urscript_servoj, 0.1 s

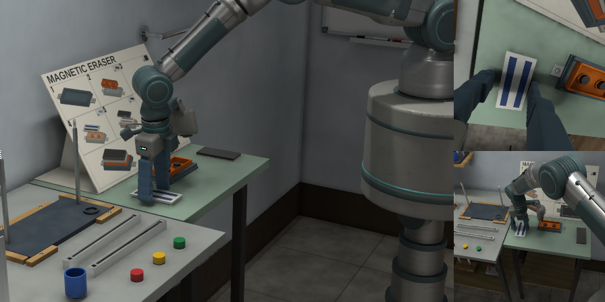R joints -68 68 64 -8 53 -132, 309 614 23, 6 -13 -99, 40 -90 14, 62. Torso joints 255. Camera -1016 1556 691, 71 -61 -34, -65 -76 2
servoj([-1.1831, 1.1923, 1.1183, -0.1314, 0.9307, -2.2959])
rq_move(80)
set_torso([0.255])

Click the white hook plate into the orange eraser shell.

servoj([-1.1825, 1.2011, 1.1182, -0.1330, 0.9202, -2.2946])
